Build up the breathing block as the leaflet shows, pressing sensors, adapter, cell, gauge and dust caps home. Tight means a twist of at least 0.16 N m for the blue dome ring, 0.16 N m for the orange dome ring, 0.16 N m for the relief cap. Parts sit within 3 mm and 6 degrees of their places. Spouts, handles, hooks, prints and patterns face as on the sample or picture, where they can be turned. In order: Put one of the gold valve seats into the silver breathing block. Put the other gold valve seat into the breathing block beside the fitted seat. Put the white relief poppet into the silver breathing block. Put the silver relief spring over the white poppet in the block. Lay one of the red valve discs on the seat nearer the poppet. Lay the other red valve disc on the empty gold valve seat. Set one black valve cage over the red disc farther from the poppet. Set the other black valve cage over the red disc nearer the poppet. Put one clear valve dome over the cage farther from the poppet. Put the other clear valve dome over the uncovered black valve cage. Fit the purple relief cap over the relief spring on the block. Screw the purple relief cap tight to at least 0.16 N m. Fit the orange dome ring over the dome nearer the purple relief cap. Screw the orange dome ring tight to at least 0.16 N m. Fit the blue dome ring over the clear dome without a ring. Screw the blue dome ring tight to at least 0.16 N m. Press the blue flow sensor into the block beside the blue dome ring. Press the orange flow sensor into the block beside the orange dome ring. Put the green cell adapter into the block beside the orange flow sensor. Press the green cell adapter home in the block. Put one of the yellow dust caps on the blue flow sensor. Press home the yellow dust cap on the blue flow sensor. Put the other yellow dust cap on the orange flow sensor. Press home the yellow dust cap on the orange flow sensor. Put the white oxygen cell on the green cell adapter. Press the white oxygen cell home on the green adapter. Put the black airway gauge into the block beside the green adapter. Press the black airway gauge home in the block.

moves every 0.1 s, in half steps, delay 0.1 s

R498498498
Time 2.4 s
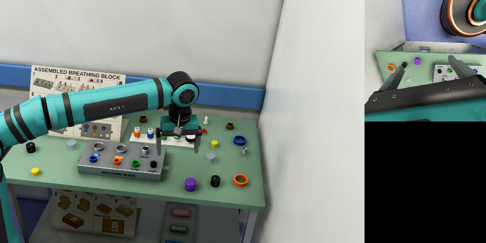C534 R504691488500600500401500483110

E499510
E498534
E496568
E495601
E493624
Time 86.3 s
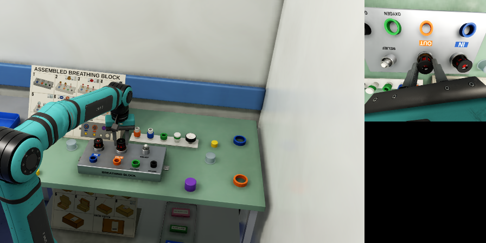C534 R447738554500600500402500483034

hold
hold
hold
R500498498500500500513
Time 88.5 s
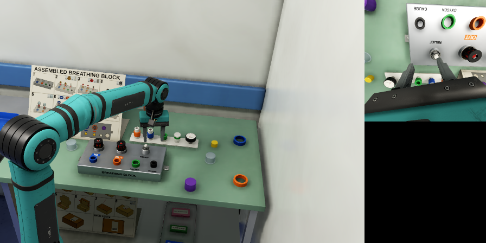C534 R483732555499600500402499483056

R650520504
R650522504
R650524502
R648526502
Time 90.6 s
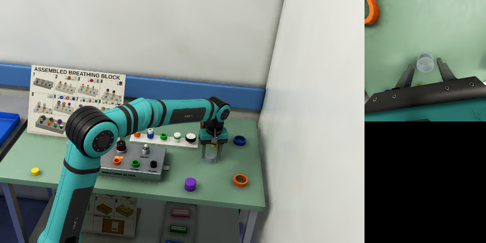C534 R540751557500600500402500483056

hold
hold
R498498498500500500480
hold
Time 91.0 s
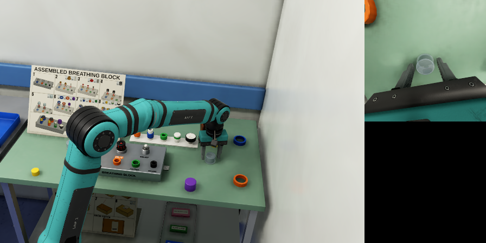C534 R540753557500600500402500483056

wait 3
R498496498500500500495
hold
hold
R498480498
R492460499
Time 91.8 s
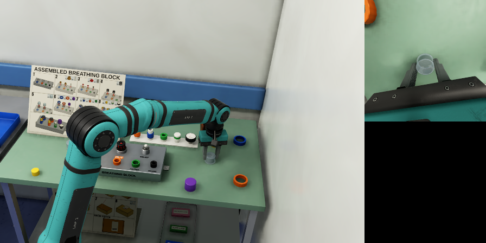C534 R540753557500600500402500483041

R468434498500498498500
R437420499500496498500
R401418497500494498500
R377426496500492500500
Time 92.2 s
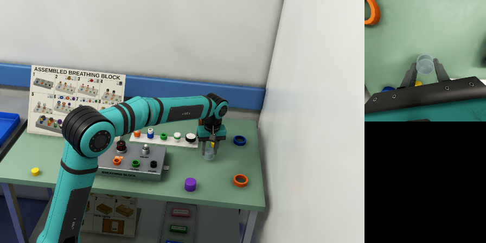C534 R536745557500600500402500482041

R360440495500492500500
R356452497500492502500
R351460496502490502500
R349466498502490502500
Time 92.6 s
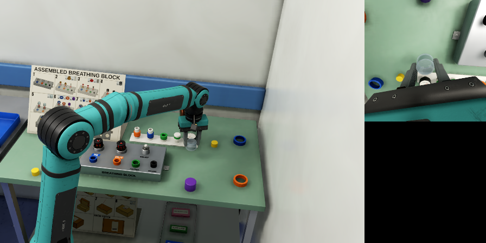C534 R516735556501600500403501478041

R347470496501490502500
R346472497500490500500
R347476497500490500500
R347478497500490500500
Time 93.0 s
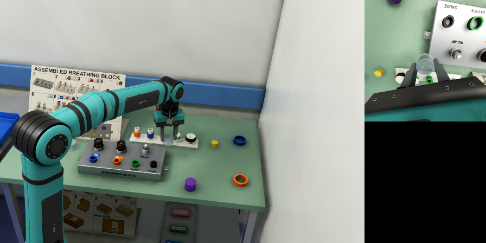C534 R492730556501600500404501472041

R347482495499490502500
R346484497501492503500
R345486497501490503500
R344490497501490503500
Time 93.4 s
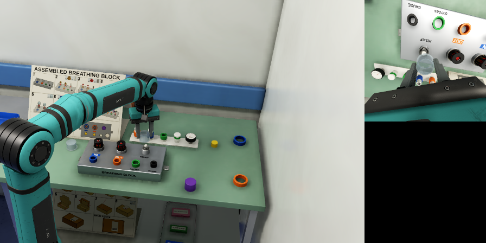C534 R468728556501600500406501467041

R344492497499490502500
R347498497499490502500
R355502496500492500500
R369508498502492501500
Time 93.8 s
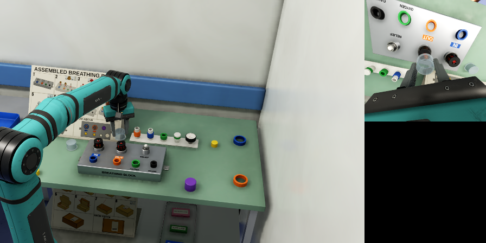C534 R443727556501600500408501462041

R399512496
R433514499501496503500
R465512500
hold
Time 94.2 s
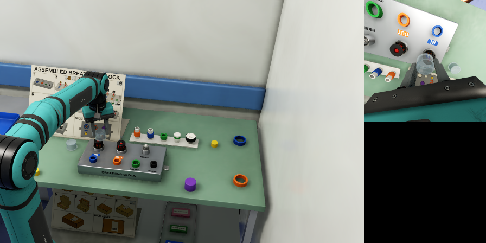C534 R426728556501600500409501459041

hold
hold
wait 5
R501506498
R501512498
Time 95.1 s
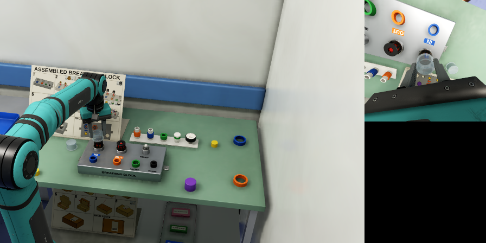C534 R424729556500600500409500458041

R501520498
R499522497
R499524497
R499526497
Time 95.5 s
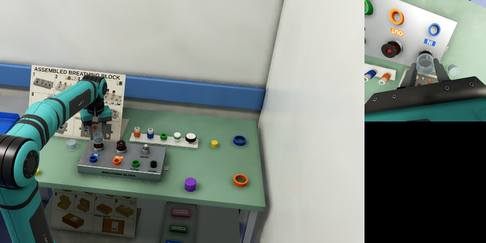C534 R424733556500600500409500458041

R499526497
R499526497
R501518498
R500512500
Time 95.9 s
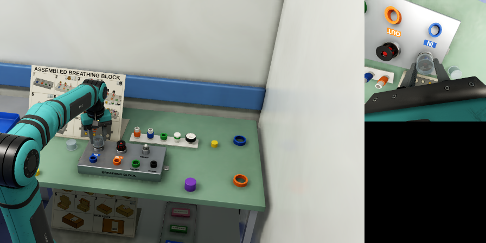C534 R424737556500600500409500458041

hold
hold
R499500497
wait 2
R499500497500500500513
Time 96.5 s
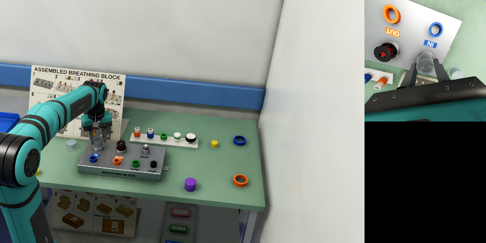C534 R424738556500600500409500458041

hold
hold
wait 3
R501482498
R501466498
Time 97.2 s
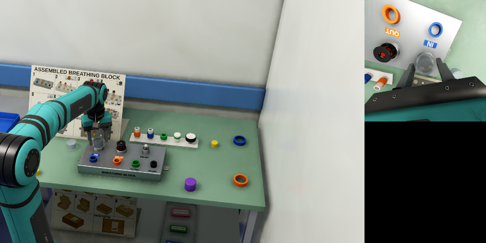C534 R424738556500600500409500458054

R499444497
R494432499500498500500
R472444509500488500500
R444470521500474500503
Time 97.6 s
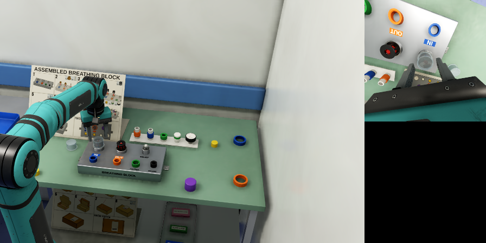C534 R424732556500600500409500458054

R414500532500458500500
R391522540500448500500
R381538543500444500500
R381550543500444500500
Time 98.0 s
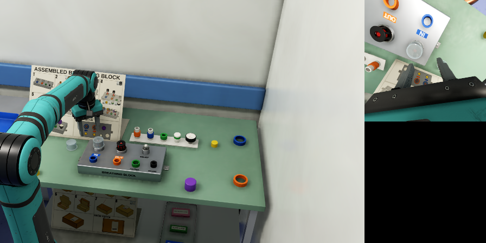C534 R413730560500600500418500442057

R397562536500452500500
R417570531501462501500
R447562518501476501500
R469550509501486502500
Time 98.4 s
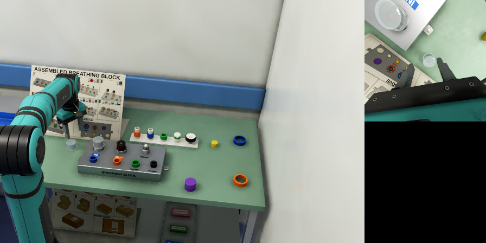C534 R396739567501600500438500422057

R487528502
hold
hold
hold
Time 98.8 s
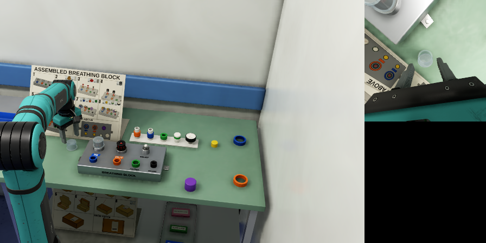C534 R392745568501600500442500418057

hold
R500506497
R500516497
R500526497
R502532499
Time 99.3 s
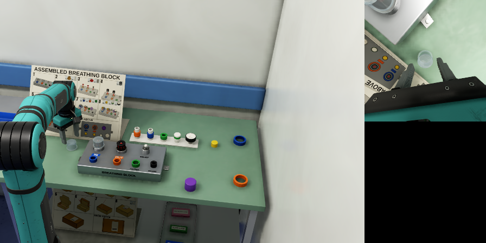C534 R392746568500600500442500418057

R502530499
R500526500
R499518498
R499510498
